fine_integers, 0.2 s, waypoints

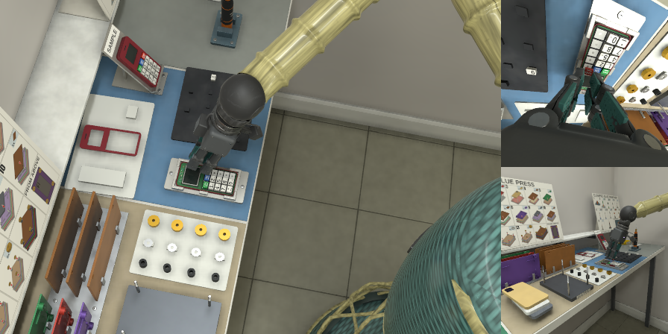R 641 118 852, 13 34 -93, -59 78 21, 13. Base. Camera 158 548 2245, 26 -32 -91, -70 -71 5
64054,11840,85192,-8628,27456,4277,1306,0,0,0

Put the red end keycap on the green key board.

64064,11810,84422,-8630,27467,4156,723,-3,0,-5
